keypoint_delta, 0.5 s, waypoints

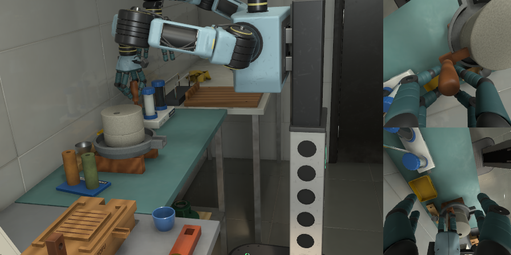R -148 260 1522, -5 100 -6, 81 0 -59, 110, tips 19 -63 131, 19 63 131, -19 63 131, -19 -63 131. L -234 362 1417, -5 100 1, -67 -3 -74, 18, tips 19 18 130, 19 -16 131, -19 -7 128, -19 7 128. Base. Camera 1367, -2 33 94, 100 7 0

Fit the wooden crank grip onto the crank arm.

R500500499504500499496500504i500500500m500500500r500500500 L501517499509500511489499489t500493498i500511496m500503499r500497499 B500500500
